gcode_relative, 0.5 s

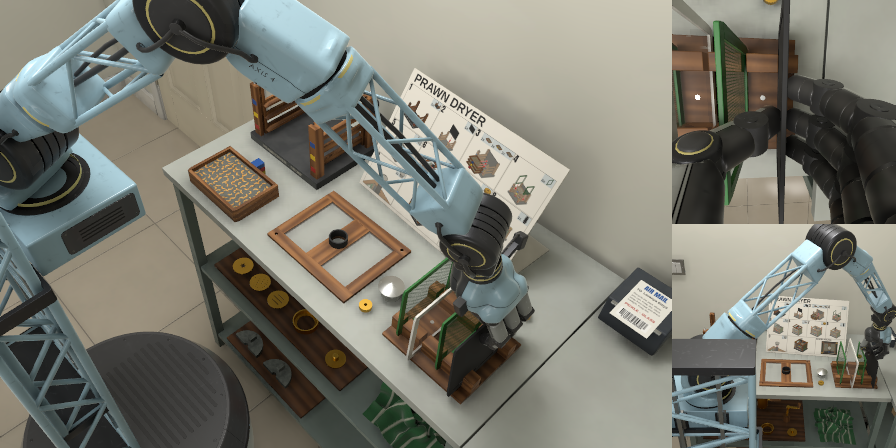R 480 -678 152, 27 -11 -96, -7 -99 10, 0, tips 0 -12 175, 30 9 177, 0 9 178, -30 10 178. Camera -138 -921 1066, 47 48 -74, 71 -71 0

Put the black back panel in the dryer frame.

G91 G1 X1.0 Y0.3 Z37.4 A0.0 B0.1 C0.6 S0.0
